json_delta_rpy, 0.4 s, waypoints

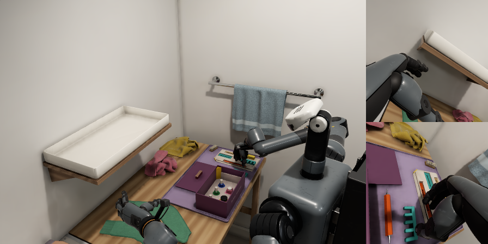R 511 -338 85, 0 -1 -100, 87 -50 0, 40, tips 16 19 123, 26 76 125, 6 75 124, -13 40 67. L 457 359 311, 57 -77 -28, -81 -57 -10, 96, tips 17 13 122, 29 -106 123, 6 -107 125, -18 -107 121. Base. Camera -204 837 974, 62 -65 -43, -74 -67 -4

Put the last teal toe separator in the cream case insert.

{"right": {"position": {"x": 0.0, "y": 0.0, "z": -13.8}, "rotation": {"roll": 0.2, "pitch": -0.3, "yaw": -25.1}, "thumb": {"thumb_x": 0.1, "thumb_y": -0.2, "thumb_z": 0.0}, "index": {"index_x": -0.1, "index_y": 0.1, "index_z": 0.0}, "middle": {"middle_x": 0.0, "middle_y": 0.1, "middle_z": 0.0}, "ring": {"ring_x": 0.0, "ring_y": 0.0, "ring_z": 0.1}}, "left": {"position": {"x": 0.0, "y": -0.1, "z": 0.0}}, "base": {"forward": 0.1, "left": 0.0, "turn_left": 0.0}}
